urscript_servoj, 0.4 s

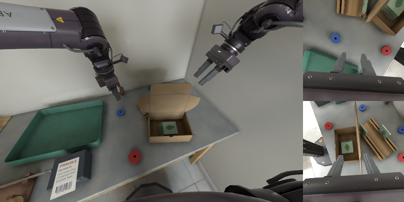R joints -11 134 21 100 -49 66 -118, 469 -260 324, 4 51 -86, 99 -11 -2, 49. L joints 140 20 -129 93 -63 46 96, 510 104 235, 1 -8 -100, -89 -45 2, 36. Torso joints 659. Base. Camera 135 -13 553, 70 -9 -71, -13 -99 0
servoj([-0.1853, 2.3348, 0.3645, 1.7439, -0.8635, 1.1590, -2.0581]) # right
rq_move(141) # right
servoj([2.4496, 0.3489, -2.2579, 1.6294, -1.1073, 0.8067, 1.6745]) # left
rq_move(172) # left
set_torso([0.659])
set_base([0.000, 0.000, 0.0000])

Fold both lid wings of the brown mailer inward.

servoj([-0.3056, 2.3675, 0.4213, 1.6706, -0.7810, 1.1562, -2.0327]) # right
rq_move(172) # right
servoj([2.3221, 0.4669, -2.2180, 1.6166, -0.9168, 0.7374, 1.5710]) # left
set_base([0.000, 0.000, 0.0003])
